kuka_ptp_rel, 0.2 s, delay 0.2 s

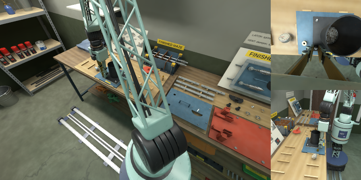R joints 28 37 112 0 31 68, 657 -327 54, 0 0 -100, -99 10 0, 21. Torso joints 105. Base. Camera 24 144 678, 37 -56 -74, -83 -55 0

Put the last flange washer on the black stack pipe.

PTP_REL {A1 -0.97, A2 -2.77, A3 4.28, A4 0.02, A5 -1.51, A6 0.22}
GRIP(28.3)
